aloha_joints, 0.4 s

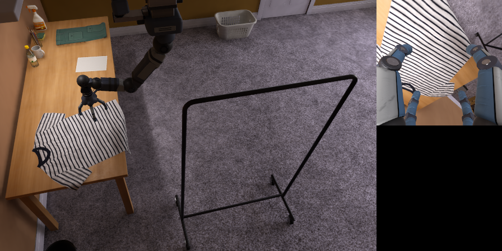R joints 4 31 81 0 -112 -99, 463 -33 271, 0 0 -100, -9 100 0, 141, tips 0 -79 147, 78 0 147, 0 78 147, -78 0 147. Torso joints 577. Base. Camera 203 1305 1649, -17 -61 -77, -97 24 2
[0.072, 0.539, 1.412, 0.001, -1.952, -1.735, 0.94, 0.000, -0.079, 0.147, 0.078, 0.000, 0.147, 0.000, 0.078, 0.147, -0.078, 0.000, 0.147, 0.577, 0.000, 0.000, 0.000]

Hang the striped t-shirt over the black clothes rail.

[0.117, 0.417, 1.375, 0.002, -1.796, -2.083, 0.76, 0.000, -0.067, 0.147, 0.061, 0.000, 0.147, 0.000, 0.061, 0.147, -0.061, 0.000, 0.147, 0.577, 0.000, 0.000, 0.000]
